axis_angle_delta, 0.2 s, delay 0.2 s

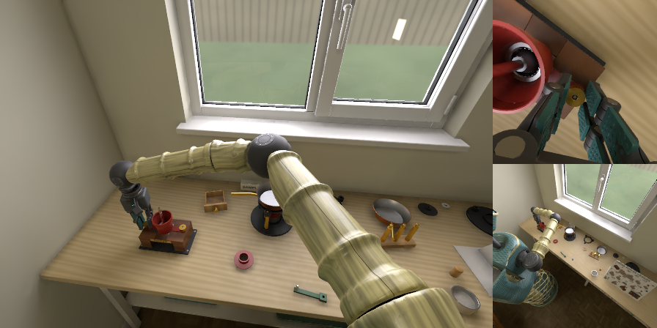R 759 263 103, -1 -3 -100, -2 100 -3, 22. Base. Camera 136 -16 785, 79 -15 -59, -18 -98 0

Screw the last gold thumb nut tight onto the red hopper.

position: 0.0 0.0 0.0; rotation: -0.02 -0.03 -1.00 47.2; gripper: 1.2
base: 0.0 0.0 0.0
